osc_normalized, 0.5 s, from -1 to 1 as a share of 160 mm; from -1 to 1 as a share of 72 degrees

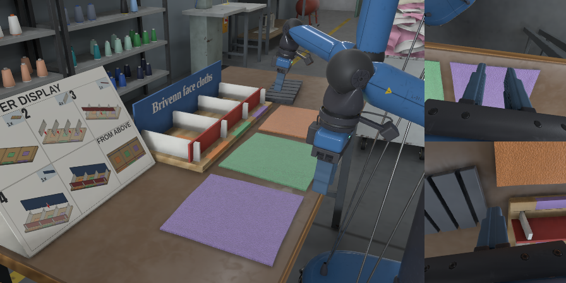R 249 -537 71, 16 -7 -98, 47 88 1, 0. L 401 221 129, 6 -5 -100, 64 77 0, 30. Base. Camera 708 812 527, -13 -89 -44, -99 15 -1

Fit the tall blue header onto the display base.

[-0.004, -0.004, -0.025, 0.000, 0.000, 0.000, 1.00, 0.000, 0.000, 0.000, 0.000, 0.000, 0.000, 0.35, 0.000, 0.000, 0.000]
